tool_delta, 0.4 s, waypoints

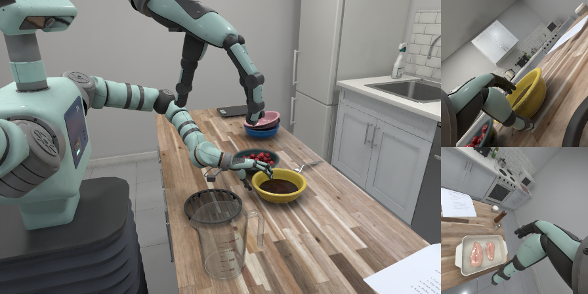R -10 93 320, 0 100 0, 82 0 -57, 81, tips 13 -10 103, 18 89 104, 3 90 105. L 106 514 855, 57 82 -6, -82 57 9, 68, tips 13 1 104, 18 -79 105, 4 -80 105. Camera 561, -2 41 91, 100 4 0

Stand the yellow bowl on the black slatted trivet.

R500500500 L500501506500500500499t500500500m500500500
